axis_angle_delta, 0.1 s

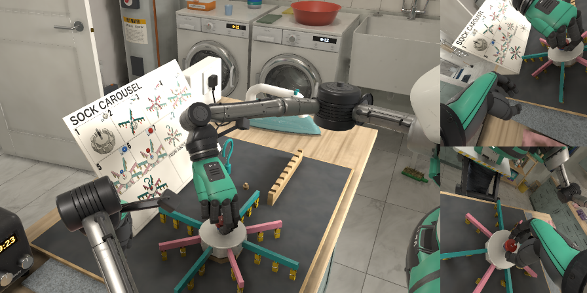R 482 -3 88, 1 2 -100, -79 61 0, 27, tips 15 25 124, 24 68 126, 6 66 126, -10 40 66, -22 39 59. L 579 189 132, 0 0 -100, -61 79 0, 24, tips 15 -27 124, 23 -67 125, 6 -66 126, -10 -40 66, -22 -39 60. Base. Camera 201 556 648, 39 -76 -52, -89 -46 0

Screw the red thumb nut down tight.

right position: 0.0 -0.2 0.0; rotation: -0.10 0.02 -1.00 8.2; gripper: 2.4; thumb: 0.0 0.2 0.0; index: 0.0 -0.3 -0.1; middle: 0.0 -0.2 -0.1; ring: 0.0 0.0 0.0; little: 0.0 0.0 0.0
left position: 0.0 -0.1 0.0; gripper: 2.4; thumb: 0.0 0.0 0.0; index: 0.0 0.0 0.0; middle: 0.0 0.0 0.0; ring: 0.0 0.0 0.0; little: 0.0 0.0 0.0
base: 0.0 0.0 0.0
